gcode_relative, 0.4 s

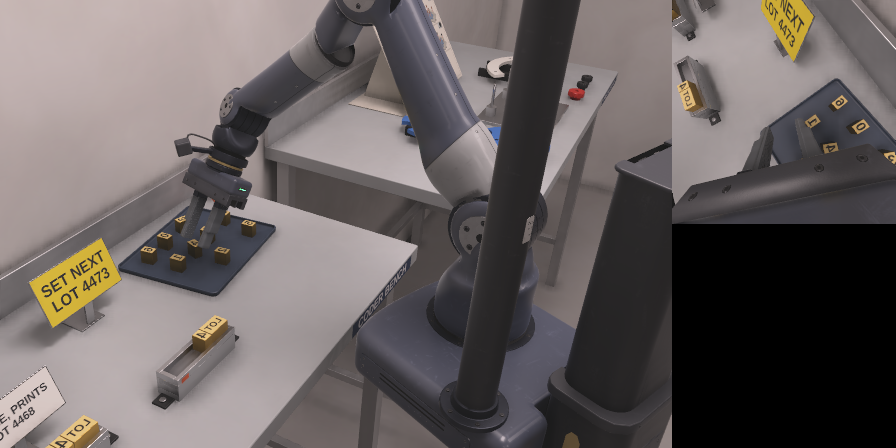R 480 249 92, -7 50 -86, 99 17 2, 34. Base. Camera -456 751 740, 65 -56 -51, -63 -77 4

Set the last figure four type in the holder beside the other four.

G91 G1 X60.7 Y-32.6 Z-22.5 A-1.3 B0.7 C-3.7 S34.0
